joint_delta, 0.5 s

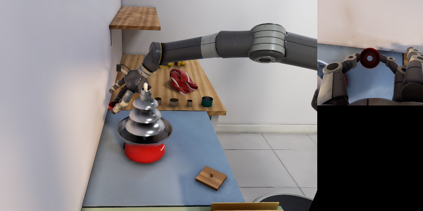R joints -12 75 -58 61 80 57 11, 921 -158 118, 62 6 -79, 9 -100 0, 50, tips 0 -39 175, 30 106 171, 0 35 177, -30 108 170. Torso joints 731. Base. Camera 783 826 628, -3 -89 -46, -100 2 4

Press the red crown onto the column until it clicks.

R409382443607411557518485t500521495i500492504m500470491r500493504 B500500500
